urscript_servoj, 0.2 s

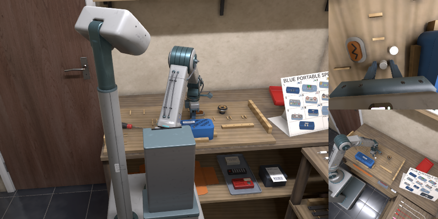R joints 28 31 5 103 -3 47 -109, 525 -203 34, 0 0 -100, -100 3 0, 37. Torso joints 413. Base. Camera -734 58 820, 87 -7 -49, -10 -99 -2
servoj([0.4803, 0.5377, 0.0873, 1.7907, -0.0568, 0.8129, -1.9094])
rq_move(169)
set_torso([0.413])
set_base([0.000, 0.000, 0.0000])

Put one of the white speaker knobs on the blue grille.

servoj([0.4803, 0.5364, 0.0873, 1.7899, -0.0567, 0.8151, -1.9095])
rq_move(255)
